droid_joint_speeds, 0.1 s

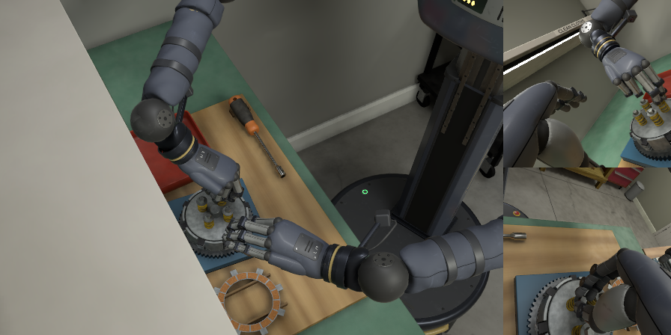R joints 61 41 -73 63 110 -81 -98, 537 -246 113, -1 0 -100, -38 93 0, 5, tips 16 37 124, 23 55 125, 6 59 125, -10 43 56, -22 42 51. L joints 45 10 -46 63 103 -45 -71, 610 -91 185, 15 -60 -78, -19 76 -62, 96, tips 15 12 123, 21 -106 124, 4 -106 125, -13 -107 122, -28 -104 102. Torso joints 859. Base. Camera 999 203 1117, -44 -36 -82, -63 78 0

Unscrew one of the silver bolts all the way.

[-0.03, 0.06, 0.03, 0.09, 0.01, 0.07, 0.09, 1.00, 0.002, -0.046, 0.015, 0.006, 0.027, 0.006, 0.003, 0.034, 0.017, 0.000, 0.000, 0.000, 0.000, 0.000, 0.000, 0.00, 0.00, 0.00, 0.01, 0.00, 0.00, 0.01, 0.00, 0.000, 0.000, 0.000, 0.000, 0.000, 0.000, 0.000, 0.000, 0.000, 0.000, 0.000, 0.000, 0.000, 0.000, 0.000, 0.000, 0.000, 0.000, 0.00]
